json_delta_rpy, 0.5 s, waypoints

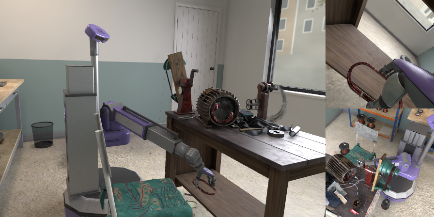R 452 -568 418, -4 0 -100, 100 0 -4, 82, tips 15 -1 122, 21 96 121, 4 96 123, -12 96 119, -28 92 103. Camera -339 -1652 1130, 41 89 -19, 91 -42 3

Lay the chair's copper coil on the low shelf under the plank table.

{"arm": {"position": {"x": 92.1, "y": 19.9, "z": -82.6}, "rotation": {"roll": 0.2, "pitch": -2.0, "yaw": 0.1}, "grip": 0.72, "thumb": {"thumb_x": 0.2, "thumb_y": 24.1, "thumb_z": -0.8}, "index": {"index_x": -0.6, "index_y": -12.4, "index_z": 2.0}, "middle": {"middle_x": 0.1, "middle_y": -5.0, "middle_z": 0.2}, "ring": {"ring_x": -0.1, "ring_y": -5.0, "ring_z": 0.9}, "little": {"little_x": -0.4, "little_y": 0.6, "little_z": -0.3}}}
